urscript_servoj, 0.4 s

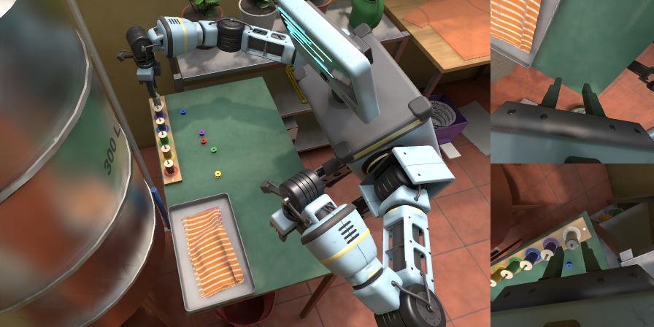R joints 129 40 -83 51 -94 100 -154, 659 -415 96, 0 -1 -100, -25 -97 1, 33. L joints 140 63 -79 129 112 -105 0, 380 272 164, 0 0 -100, -93 -36 0, 40. Torso joints 293. Base. Camera 588 579 983, -15 -54 -82, -96 27 0
servoj([2.2464, 0.6958, -1.4445, 0.8931, -1.6466, 1.7471, -2.6943]) # right
rq_move(177) # right
servoj([2.4493, 1.1044, -1.3737, 2.2462, 1.9613, -1.8354, 0.0070]) # left
rq_move(162) # left
set_torso([0.293])
set_base([0.000, 0.000, 0.0000])

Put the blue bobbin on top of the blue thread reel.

servoj([2.2549, 0.6926, -1.4433, 0.8874, -1.6465, 1.7560, -2.6974]) # right
set_base([0.000, 0.000, 0.0001])
